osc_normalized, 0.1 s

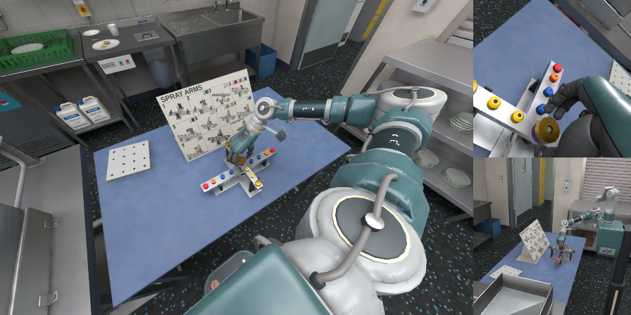R 400 -272 124, 0 0 -100, 7 100 0, 41, tips 15 19 124, 24 74 125, 6 74 125, -10 41 65, -22 40 58. Base. Head -35 54. Camera 112 -48 650, 48 -33 -81, -57 -82 0

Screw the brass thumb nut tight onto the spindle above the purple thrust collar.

[0.000, 0.002, 0.002, 0.002, 0.000, 0.308, 0.16, 0.000, 0.000, 0.000, 0.000, 0.000, 0.000, 0.000, 0.000, 0.000, 0.000, -0.007, 0.005, 0.000, 0.000, 0.000, 0.000, 0.000, 0.000, 0.000, 0.000]
